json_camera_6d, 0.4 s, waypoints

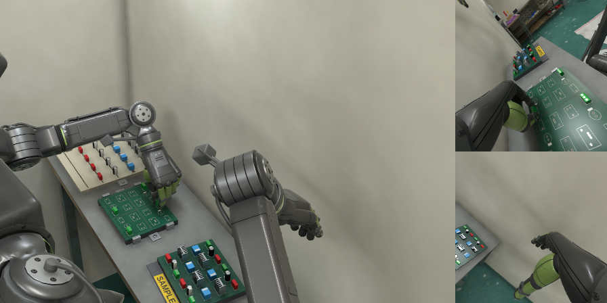R 76 149 874, -6 81 59, 73 -36 57, 96, tips 15 -12 123, 21 106 124, 4 106 125, -13 107 122, -28 104 102. L -173 127 1350, -4 82 57, -57 -49 66, 1, tips 16 -35 123, 16 -58 125, 7 -45 63, -10 -43 56, -22 -42 51. Base. Camera 940, 6 -80 -59
{"right": {"position": [0.076, 0.149, 0.874], "rotation": [-0.676, -0.468, 0.569, 0.734, -0.364, 0.573], "gripper": 0.096, "thumb": [0.015, -0.012, 0.123], "index": [0.021, 0.106, 0.124], "middle": [0.004, 0.106, 0.125], "ring": [-0.013, 0.107, 0.122], "little": [-0.028, 0.104, 0.102]}, "left": {"position": [-0.173, 0.127, 1.350], "rotation": [-0.820, 0.301, -0.487, -0.572, -0.486, 0.661], "gripper": 0.001, "thumb": [0.016, -0.035, 0.123], "index": [0.016, -0.058, 0.125], "middle": [0.007, -0.045, 0.063], "ring": [-0.010, -0.043, 0.056], "little": [-0.022, -0.042, 0.051]}, "base": [0.000, 0.000, 0.000]}

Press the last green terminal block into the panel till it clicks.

{"right": {"position": [0.075, 0.149, 0.873], "rotation": [-0.676, -0.468, 0.569, 0.734, -0.365, 0.573], "gripper": 0.096, "thumb": [0.015, -0.012, 0.123], "index": [0.021, 0.106, 0.124], "middle": [0.004, 0.106, 0.125], "ring": [-0.013, 0.107, 0.122], "little": [-0.028, 0.104, 0.102]}, "left": {"position": [-0.173, 0.128, 1.349], "rotation": [-0.820, 0.304, -0.485, -0.572, -0.484, 0.663], "gripper": 0.000, "thumb": [0.020, -0.070, 0.106], "index": [0.023, -0.024, 0.106], "middle": [0.007, -0.045, 0.063], "ring": [-0.010, -0.043, 0.056], "little": [-0.021, -0.041, 0.051]}, "base": [0.000, 0.000, 0.000]}
